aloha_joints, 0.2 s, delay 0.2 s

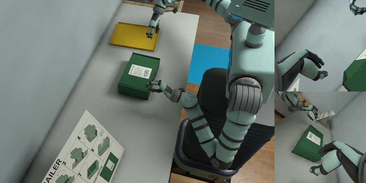R joints 68 71 -44 105 125 -78 -1, 508 -190 983, 0 0 -100, 36 93 0, 44, tips 13 11 105, 18 68 105, 3 68 105. L joints 4 28 -35 136 -50 -54 81, 448 144 936, 91 -1 -42, -42 6 -91, 18, tips 12 -24 105, 18 -55 105, 3 -55 105. Torso joints 202. Base. Camera 326 817 1812, 16 -58 -80, -96 -27 1
[0.077, 0.494, -0.613, 2.381, -0.873, -0.940, 1.412, 0.23, 0.012, -0.024, 0.105, 0.018, -0.055, 0.105, 0.003, -0.055, 0.105, 1.194, 1.242, -0.765, 1.834, 2.179, -1.367, -0.014, 0.55, 0.013, 0.011, 0.105, 0.018, 0.068, 0.105, 0.003, 0.068, 0.105, 0.202, 0.000, 0.000, 0.000]

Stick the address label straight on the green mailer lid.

[0.130, 0.627, -0.446, 2.435, -0.609, -0.945, 1.364, 0.85, 0.012, 0.002, 0.105, 0.017, -0.080, 0.105, 0.003, -0.081, 0.105, 1.208, 1.299, -0.736, 1.807, 2.276, -1.421, -0.050, 1.00, 0.013, -0.008, 0.104, 0.018, 0.085, 0.106, 0.003, 0.086, 0.105, 0.202, 0.000, 0.000, 0.000]
